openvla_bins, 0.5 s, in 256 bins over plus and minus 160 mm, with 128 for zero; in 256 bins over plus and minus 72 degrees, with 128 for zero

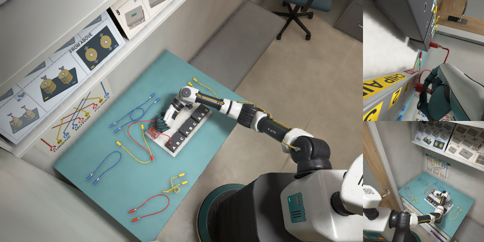R -135 19 1310, -91 25 34, 10 91 -40, 0, tips 17 36 106, 18 58 108, 7 45 63, -10 43 56, -22 41 52. Base. Camera 1272, 5 -41 -91

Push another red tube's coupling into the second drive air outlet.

129 129 135 128 128 128 0 128 128 128 128 128 128 128 128 128 128 128 128 128 128 128 128 128 128
